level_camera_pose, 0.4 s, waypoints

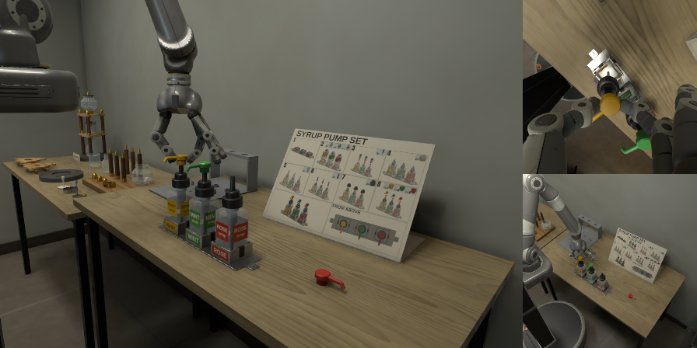R -204 172 902, 2 100 -6, 100 -2 5, 24, tips 0 -25 174, 30 106 172, 0 23 178, -30 95 176. Base. Camera 381, 1 23 97, 100 -3 0
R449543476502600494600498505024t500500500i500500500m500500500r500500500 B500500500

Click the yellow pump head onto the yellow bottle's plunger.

R449543476502600494600498505028t500497500i500501500m500502500
